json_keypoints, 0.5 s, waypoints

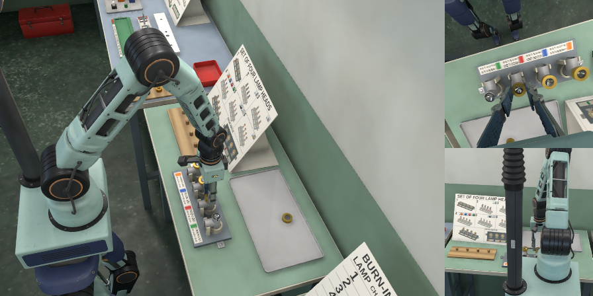R 405 84 94, 0 0 -100, -4 100 0, 33. Base. Camera 203 -697 1182, 20 65 -73, 97 -25 4
{"arm": {"points": [404.3, 83.7, 214.1, 405.6, 57.3, 94.1, 403.5, 110.1, 94.0]}, "base": [0.0, 0.0, 0.000]}

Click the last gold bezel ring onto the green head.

{"arm": {"points": [404.1, 83.9, 214.1, 404.9, 48.7, 94.1, 402.3, 118.7, 94.0]}}
